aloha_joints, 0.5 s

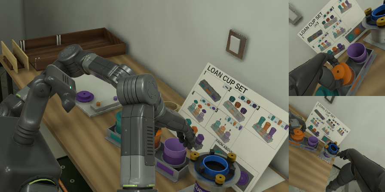R joints 168 60 -81 98 -74 115 -137, 394 -313 1122, 0 0 -100, 100 0 0, 96, tips 15 -12 123, 21 106 124, 4 106 125, -13 107 122, -28 104 102. L joints 139 15 -83 95 83 -92 75, 538 -28 957, 0 -1 -100, -100 9 -1, 45, tips 15 -17 124, 24 -77 125, 6 -77 125, -11 -43 56, -22 -42 51. Torso joints 79. Base. Camera -106 -975 1759, 46 72 -51, 86 -50 8
[2.419, 0.270, -1.442, 1.665, 1.442, -1.606, 1.310, 0.47, 0.015, -0.017, 0.124, 0.024, -0.077, 0.125, 0.006, -0.077, 0.125, -0.011, -0.043, 0.056, -0.022, -0.042, 0.051, 2.936, 1.047, -1.408, 1.717, -1.296, 2.011, -2.394, 1.00, 0.015, -0.012, 0.123, 0.021, 0.106, 0.124, 0.004, 0.106, 0.125, -0.013, 0.107, 0.122, -0.028, 0.104, 0.102, 0.079, 0.000, 0.000, 0.000]

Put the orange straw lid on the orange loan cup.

[2.429, 0.266, -1.436, 1.663, 1.451, -1.622, 1.304, 0.52, 0.014, -0.014, 0.124, 0.024, -0.080, 0.125, 0.006, -0.080, 0.125, -0.011, -0.043, 0.056, -0.022, -0.042, 0.051, 2.944, 1.043, -1.405, 1.713, -1.294, 2.018, -2.392, 1.00, 0.015, -0.012, 0.123, 0.021, 0.106, 0.124, 0.004, 0.106, 0.125, -0.013, 0.107, 0.122, -0.028, 0.104, 0.102, 0.078, 0.000, 0.000, 0.000]
